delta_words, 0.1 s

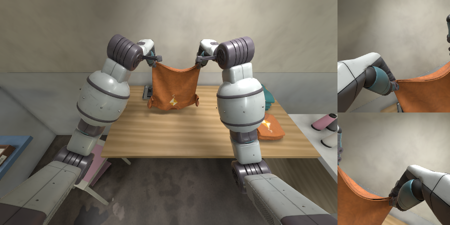R 149 317 609, -13 88 46, -3 -47 88, 0, tips 20 46 154, 29 63 155, 7 60 155. L -78 316 610, 15 88 46, -2 47 -88, 0, tips 25 -53 153, 25 -69 156, 6 -58 153. Base. Head 0 48. Camera 672, 0 74 67, 100 0 0

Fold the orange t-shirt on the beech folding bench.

R right 0t505532487i499478491m500491495 L right 0t499472488i504524491m500506497 B500500500
